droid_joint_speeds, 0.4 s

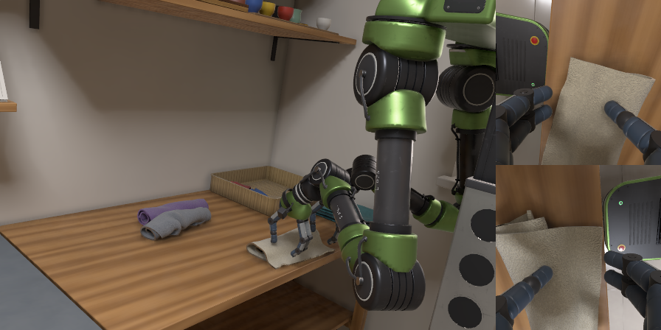R joints -45 -22 136 -33 -80 -137, 332 -68 59, 11 0 -99, -99 4 -11, 55, tips 0 -37 146, 12 36 147, -12 35 147. L joints -36 -25 138 -28 -76 -142, 342 102 59, 11 -1 -99, 99 8 11, 56, tips 0 37 146, 12 -36 147, -12 -36 147. Torso joints 588. Base. Camera -292 1039 533, 63 -74 -23, -73 -67 13

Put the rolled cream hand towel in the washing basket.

[0.17, 0.26, -0.08, 0.09, -0.24, -0.08, 0.41, 0.000, -0.017, 0.000, 0.000, 0.017, 0.000, 0.000, 0.017, 0.000, 0.21, 0.18, -0.01, 0.30, -0.10, -0.30, 0.41, 0.000, 0.017, 0.000, 0.000, -0.020, 0.000, 0.000, -0.017, 0.000, 0.000, 0.000, 0.000, 0.000]
